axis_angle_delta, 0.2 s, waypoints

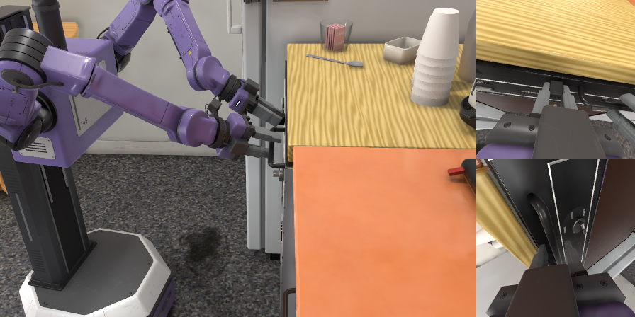R 655 -126 897, 75 52 -42, -45 -7 -89, 36. L 642 9 902, 83 13 -55, 15 -99 0, 25. Camera 842 -1090 1459, -23 82 -52, 97 25 -3

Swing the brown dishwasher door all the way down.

right position: 0.3 0.1 -0.1; rotation: -0.05 -0.88 -0.46 0.1
left position: -0.2 1.1 0.0; gripper: 0.0
